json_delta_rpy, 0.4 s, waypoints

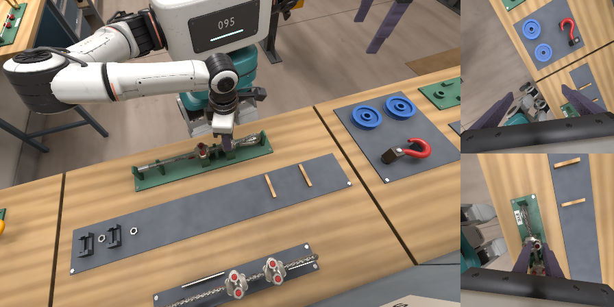R 356 -102 97, 0 0 -100, 87 -50 0, 28. L 326 327 300, 0 0 -100, 88 -47 0, 128. Base. Camera 683 -216 646, -46 16 -87, 42 91 -5

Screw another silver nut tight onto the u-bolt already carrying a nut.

{"right": {"position": {"x": 0.0, "y": 0.8, "z": -0.2}, "rotation": {"roll": -0.1, "pitch": -0.2, "yaw": 51.4}}, "left": {"position": {"x": 0.1, "y": -0.1, "z": -0.1}}}
